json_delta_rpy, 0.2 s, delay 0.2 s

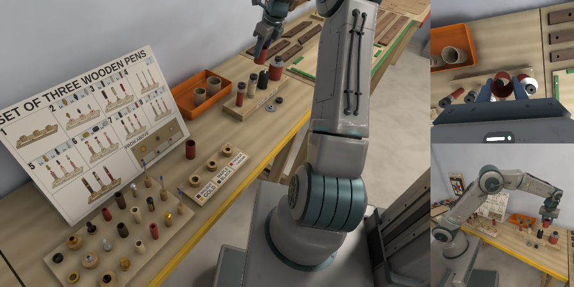R 243 -620 1013, 15 -11 -98, -51 -86 2, 41. Base. Camera 217 312 1495, 12 -67 -73, -97 -23 5

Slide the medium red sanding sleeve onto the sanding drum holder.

{"arm": {"position": {"x": -3.5, "y": 4.8, "z": -1.0}, "rotation": {"roll": 0.0, "pitch": 0.1, "yaw": 0.4}, "grip": 0.36}}
